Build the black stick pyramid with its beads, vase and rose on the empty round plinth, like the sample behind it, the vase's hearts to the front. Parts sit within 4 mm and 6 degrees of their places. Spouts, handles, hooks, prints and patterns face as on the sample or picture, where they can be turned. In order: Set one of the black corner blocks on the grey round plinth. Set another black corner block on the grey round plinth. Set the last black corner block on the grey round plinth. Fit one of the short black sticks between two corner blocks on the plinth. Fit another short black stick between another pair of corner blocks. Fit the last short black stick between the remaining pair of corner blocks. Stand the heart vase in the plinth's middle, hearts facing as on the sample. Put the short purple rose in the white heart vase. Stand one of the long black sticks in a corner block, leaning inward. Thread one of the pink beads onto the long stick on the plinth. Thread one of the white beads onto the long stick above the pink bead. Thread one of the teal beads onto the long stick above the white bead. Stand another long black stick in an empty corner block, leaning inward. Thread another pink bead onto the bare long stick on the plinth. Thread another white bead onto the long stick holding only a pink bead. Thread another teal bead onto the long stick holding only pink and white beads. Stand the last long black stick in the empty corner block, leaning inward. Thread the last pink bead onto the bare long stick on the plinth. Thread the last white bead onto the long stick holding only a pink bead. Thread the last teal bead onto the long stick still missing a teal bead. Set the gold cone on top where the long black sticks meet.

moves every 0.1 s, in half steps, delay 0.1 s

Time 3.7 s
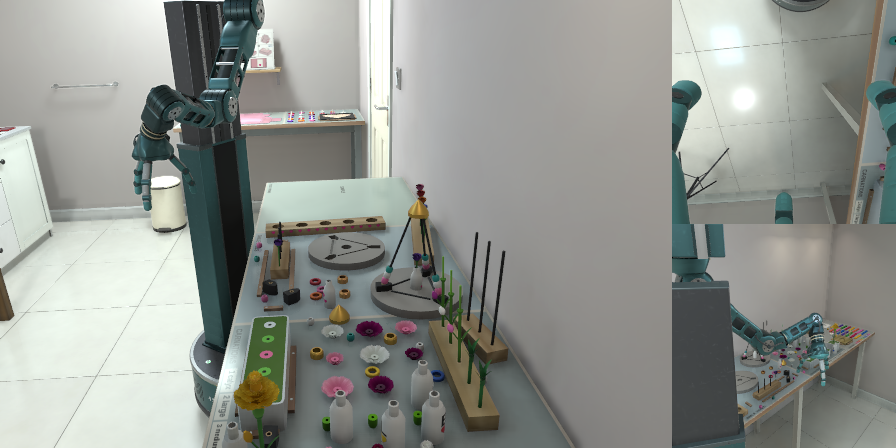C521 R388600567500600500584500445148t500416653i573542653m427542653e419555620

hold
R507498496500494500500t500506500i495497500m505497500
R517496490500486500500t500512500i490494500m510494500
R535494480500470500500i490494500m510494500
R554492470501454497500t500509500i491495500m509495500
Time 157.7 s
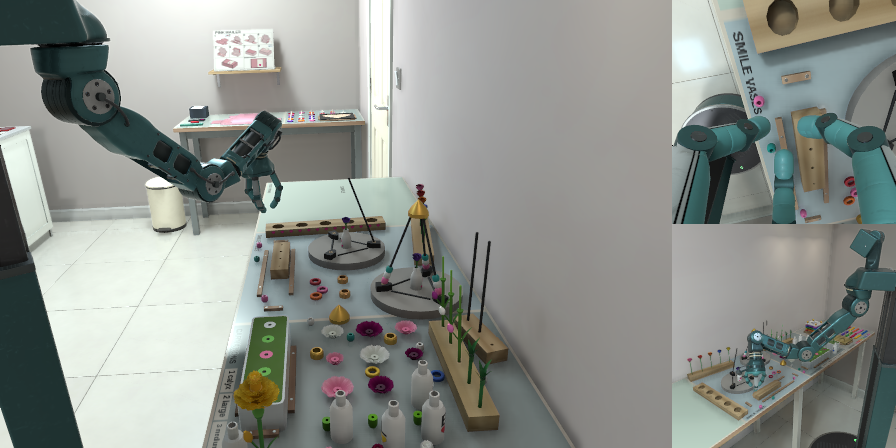C521 R446625609510599497576490436028t500477652i520511652m481511653e419590549

R491508491504526511500
R496506497501514506500
R498504501501504502500
R500500500
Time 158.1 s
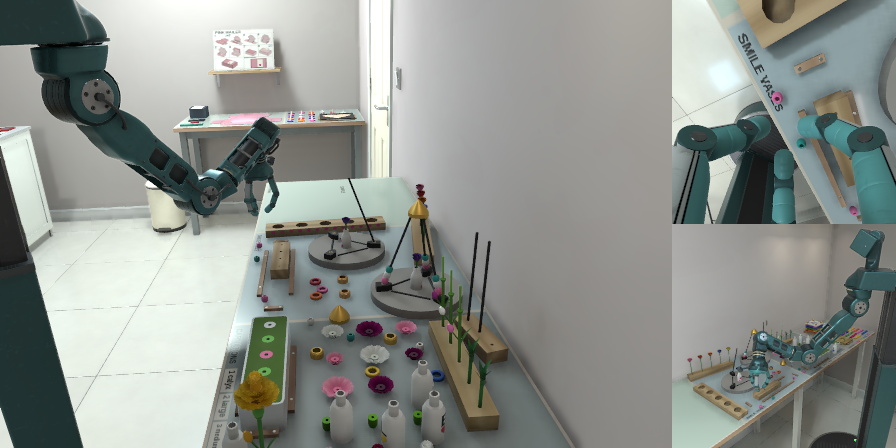C521 R443627607500600500560500420028t500477652i520511652m481511653e417595544

hold
hold
R500500500
R500508500500502500500
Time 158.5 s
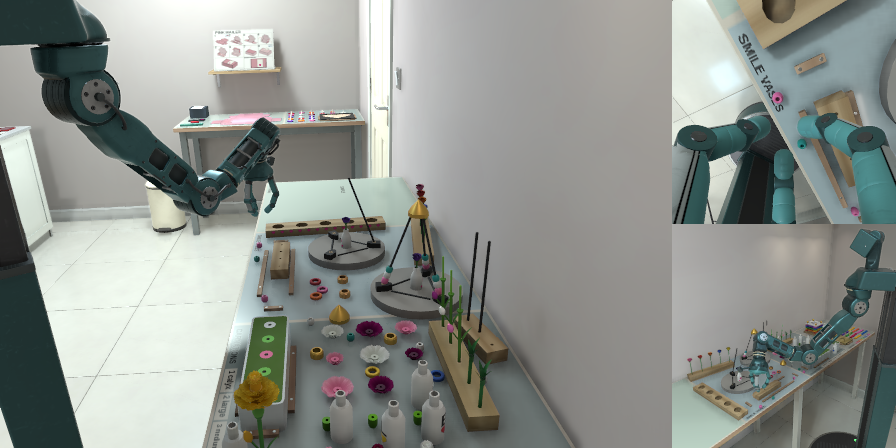C521 R443627607500600500560500420028t500477652i520511652m481511653e417595544

R500520500500504500500
R500536500500510500500
R501554502500516500500
R499566503499518498500
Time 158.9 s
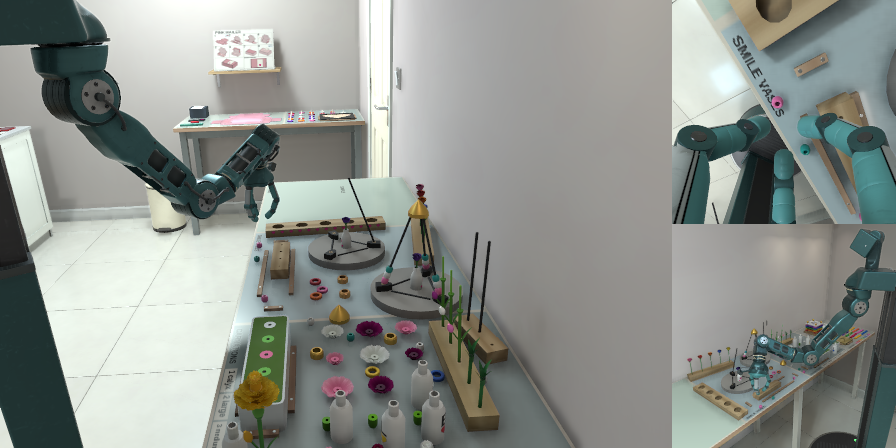C521 R443632607500600500556500417028t500477652i520511652m481511653e416596543

R499570503499518498500
R501566502500514500500
R500558500
R502546499502502499500
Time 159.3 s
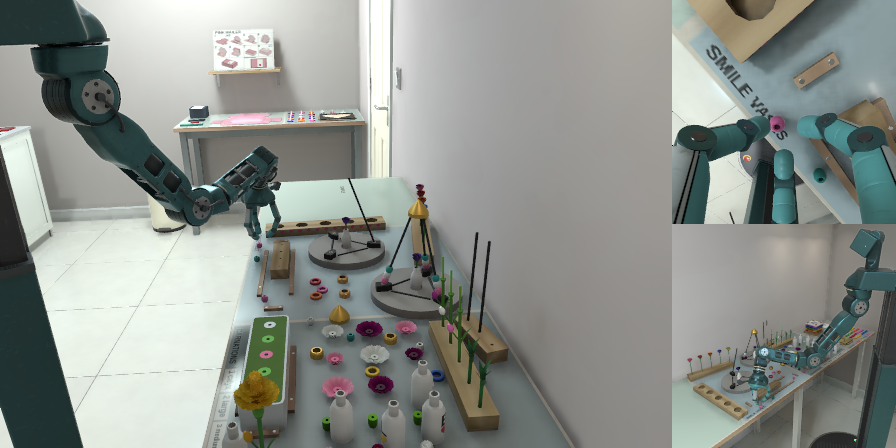C521 R443647608500600499546499411028t500477652i520511652m481511653e413599540

R500532500
R500518500
hold
hold
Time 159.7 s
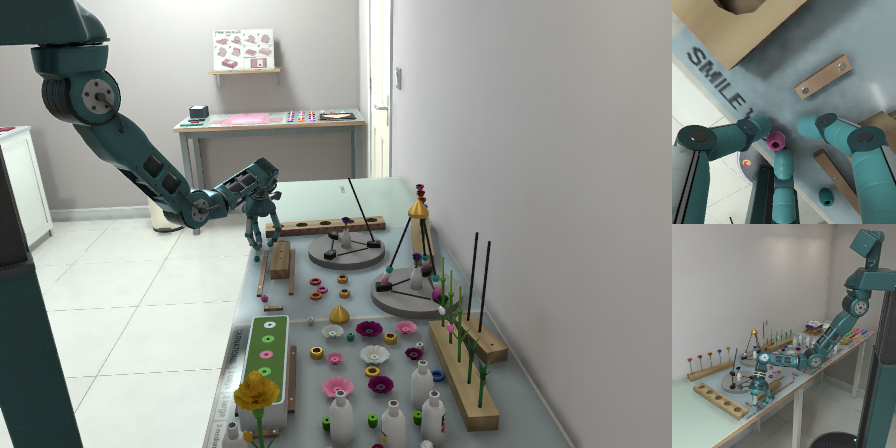C521 R443653608501600500546500411028t500477652i520511652m481511653e412600539

hold
Rt500509500i490494500m507496500
hold
Rt500507500
Rt500503500i495497499m505497499
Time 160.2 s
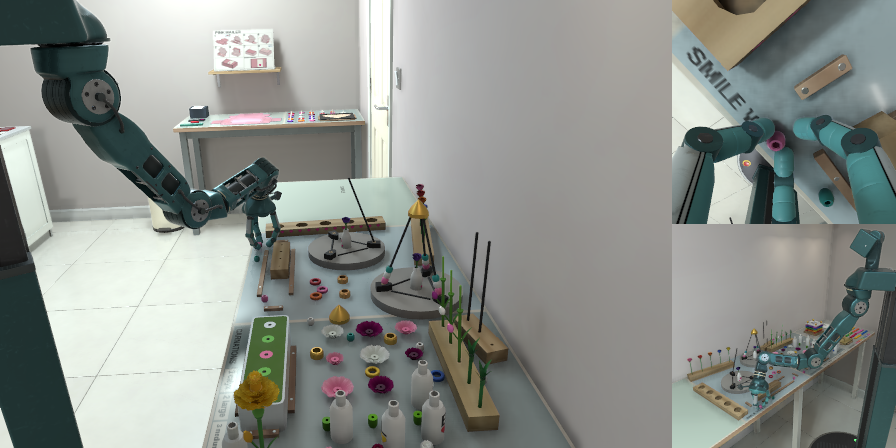C521 R443653608501600500546500411017t500483653i514508653m484509653e412600539

Rt500505499m507496498
Rt500507499m510494497
Rt500508497m512493495
Rt500509496m513492493
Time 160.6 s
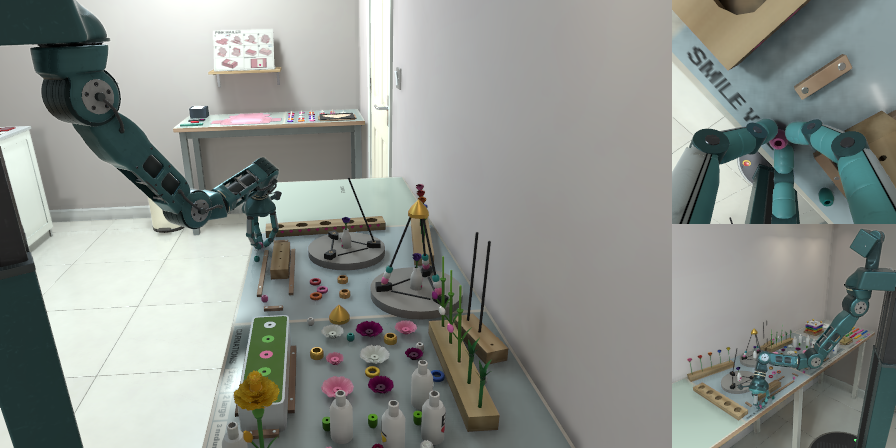C521 R443653608501600500546500411012t500484654i509505652m486508654e412600539

Rt500510494m514492491
Rt500511493m514492491
hold
hold
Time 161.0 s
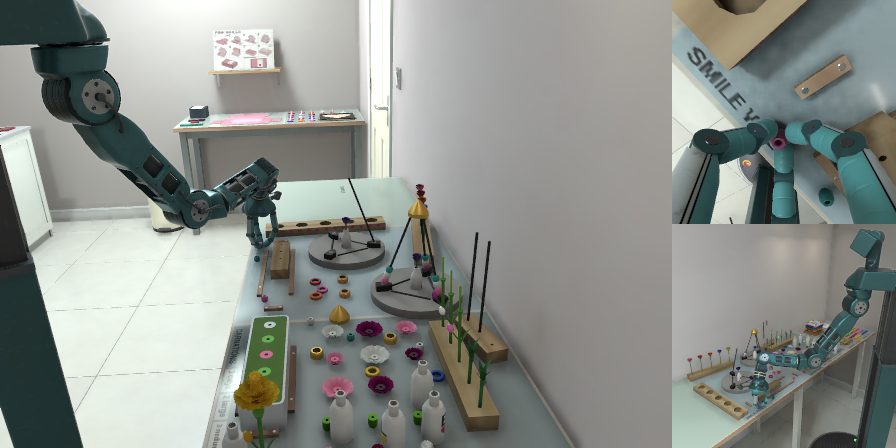C521 R443653608501600500546500411011t500485653i509505652m487508653e412600539

R500494500
R500484500
R500472500
R504462500500502500500
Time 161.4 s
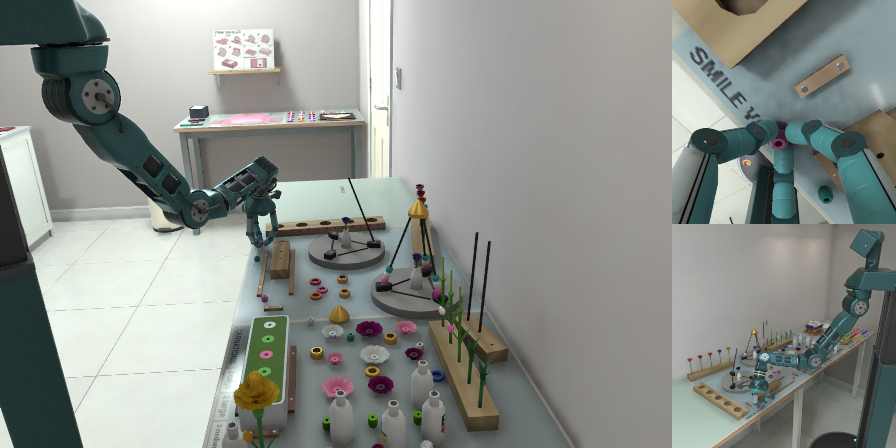C521 R443652608501600500546500411011t500485652i509505652m487508653e412600539

R521446497501512497500
R542432493503524494500
R559428487504532491500
R569432484504534491500
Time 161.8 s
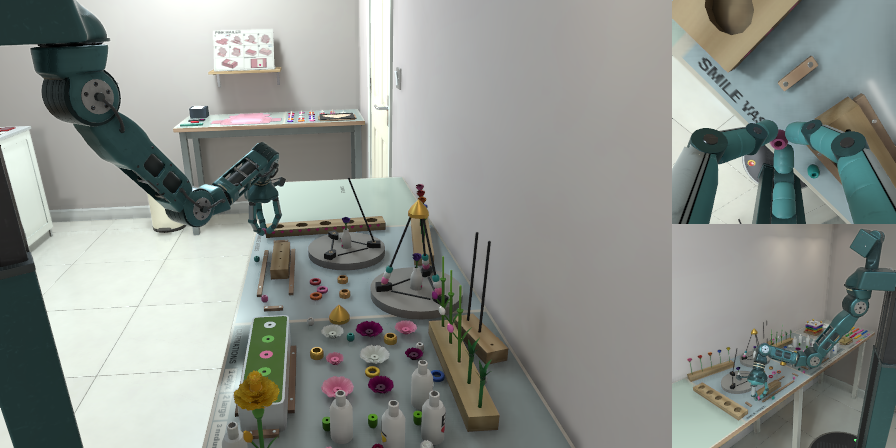C521 R448640607503600501537500407011t500485652i509505652m487508653e414599539

R573432482503536489500
R573432482503536489500
R572432480505534488500
R572430480505534488500
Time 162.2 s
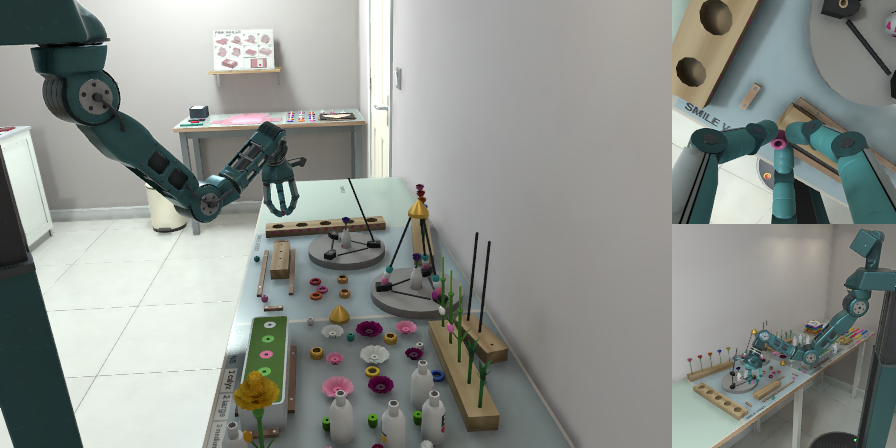C521 R464625603511599502512501401011t500485652i509505652m487508653e419596540

R569430480505534488500
R571430479506534490500
R568432478506534490500
R567432476505534488500
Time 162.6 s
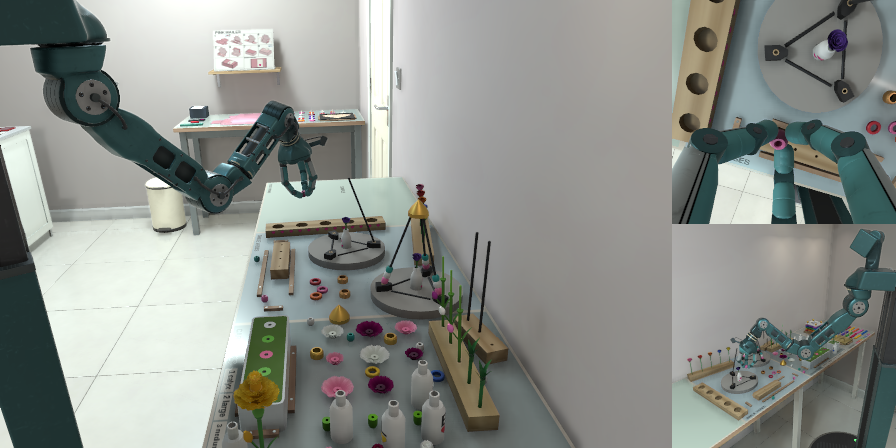C521 R479610599520598503486505401011t500485652i509505652m487508653e426591541

R567430476505534488500
R567430476505534488500
R564438475505532488500
R558452477506530490500
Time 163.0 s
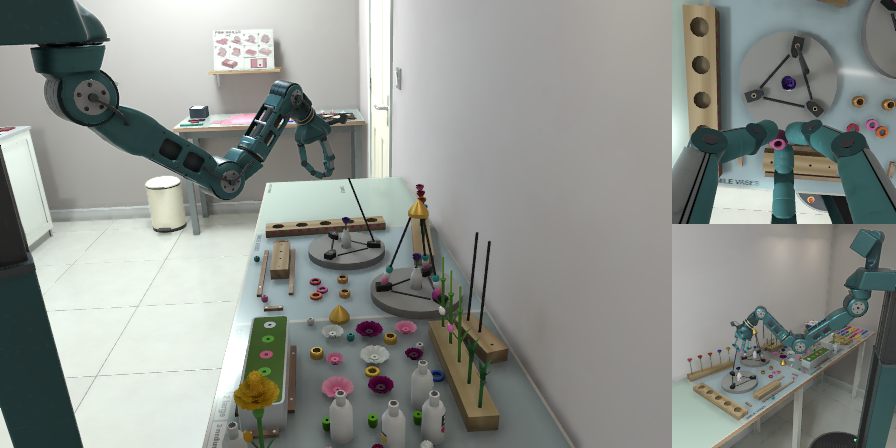C521 R494595593528596500462512408011t500485652i509505652m487508653e433584543

R544476484505524493500
R527496492502516495500
R512504498
hold
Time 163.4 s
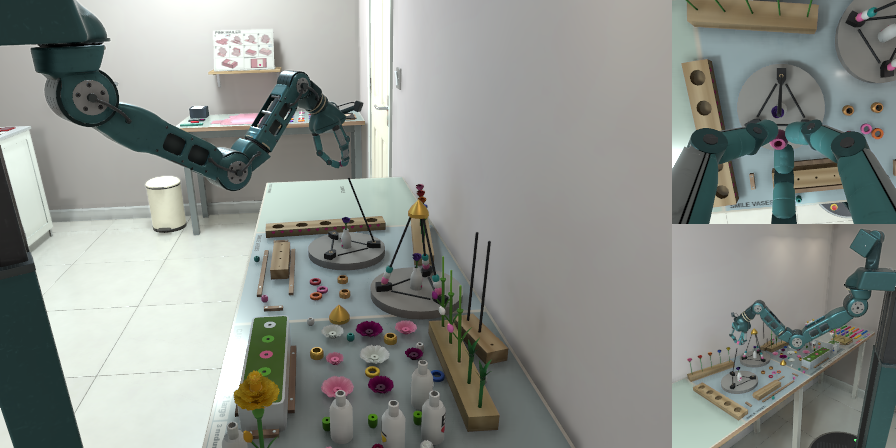C521 R504589589533594498446517417011t500485652i509505652m487508653e437579544

hold
hold
R502510499
R507522501502500499500
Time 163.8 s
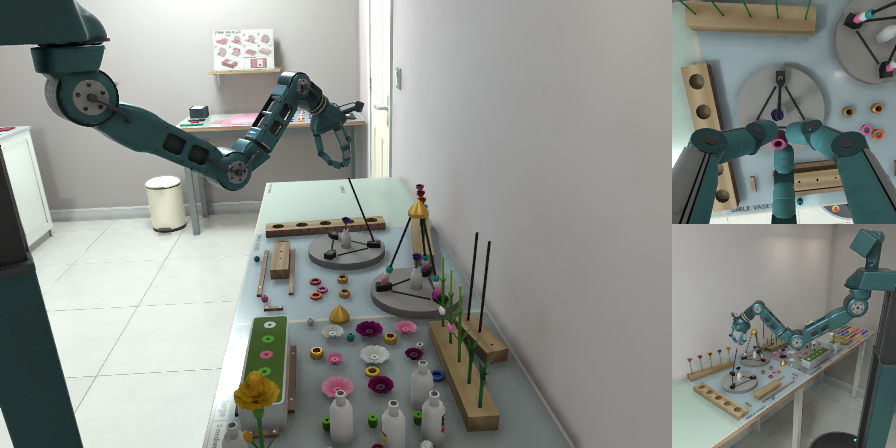C521 R505589590534594497446517417011t500485652i509505652m487508653e437579544

R510530501
R510532501
R507524501
R506516499
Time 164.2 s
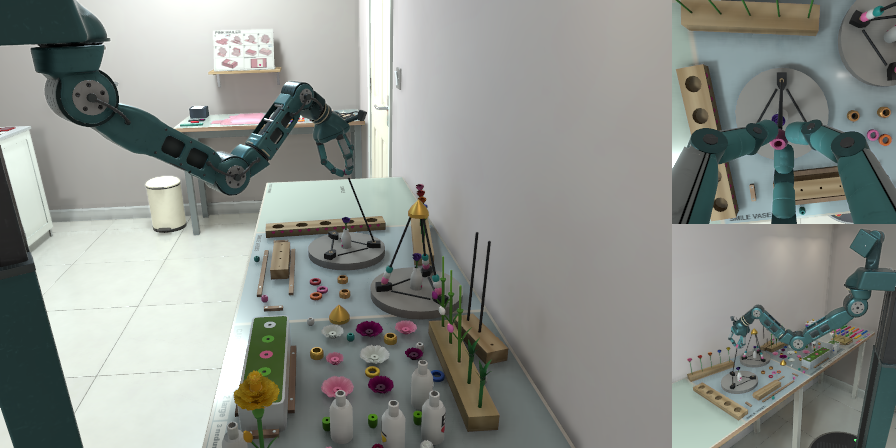C521 R507595590534594498446518418011t500485652i509505652m487508653e436582542

R503514498
R504516500
R511526499504498503500
R515538498509496504500
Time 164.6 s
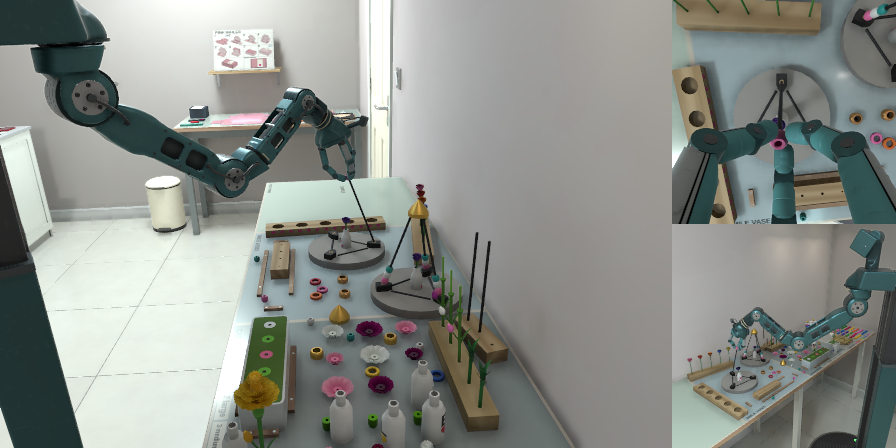C521 R508599590534594498446518418011t500485652i509505652m487508653e436583542

R516542496516494507500
R515538494522492511500
R515534494526492513500
R516534496526492513500
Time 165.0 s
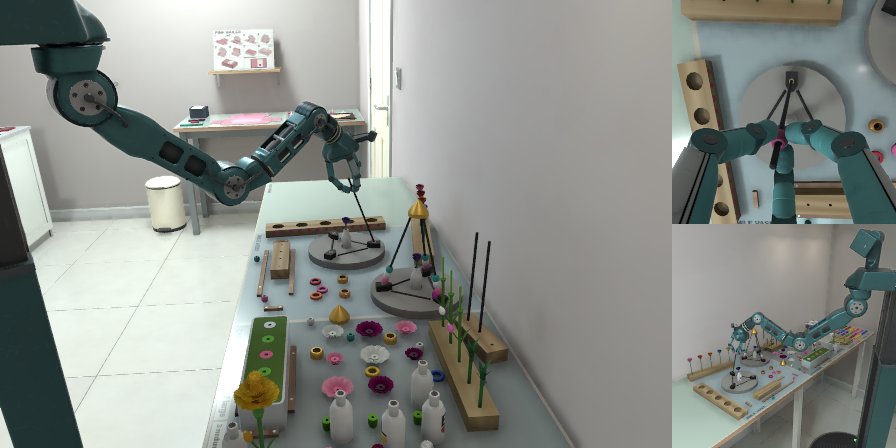C521 R511607589527595512449525418011t500485652i509505652m487508653e437586536

R514536497523492512500
R514538497523492512500
R514536497525492511500
R515540494525492511500
